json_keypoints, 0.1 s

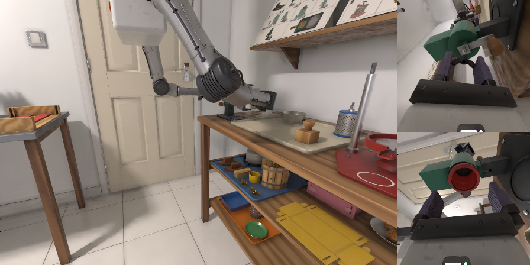R 461 -47 864, -9 100 0, 0 0 -100, 94. L 441 177 864, 8 -100 2, 49 2 -87, 45. Base. Camera -23 -861 953, 29 91 -29, 95 -30 0
{"right": {"points": [471.8, -166.6, 864.3, 461.3, -47.0, 921.0, 461.2, -47.2, 807.2]}, "left": {"points": [431.7, 296.4, 861.6, 457.3, 177.6, 835.2, 425.2, 176.1, 892.3]}, "base": [0.0, 0.0, 0.000]}

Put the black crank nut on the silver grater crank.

{"right": {"points": [470.9, -157.4, 864.3, 460.5, -37.8, 921.0, 460.4, -38.0, 807.2]}, "left": {"points": [431.6, 296.4, 861.7, 454.8, 177.5, 839.5, 427.5, 176.2, 888.0]}, "base": [-0.1, 0.0, 0.000]}
